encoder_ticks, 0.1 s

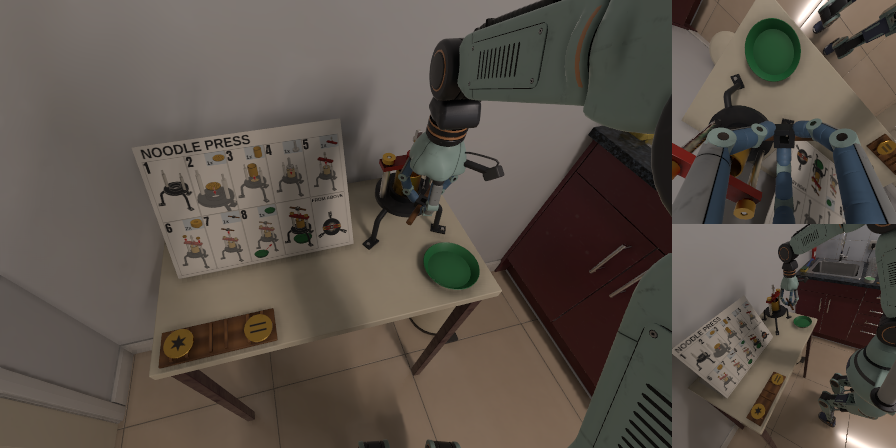R joints -5 12 98 -1 61 -110, 462 42 207, 1 -1 -100, -45 89 -1, 22, tips 0 -19 146, 17 10 146, -16 9 145. Torso joints 260. Base. Camera 49 210 653, 62 0 -78, 0 -100 0
1985,2190,3157,2032,2743,792,22,0,-19,146,17,10,146,-16,9,145,260,0,0,2048

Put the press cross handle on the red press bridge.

1987,2215,3030,2033,2846,958,8,0,1,135,-7,-4,130,7,-4,131,260,0,0,2048
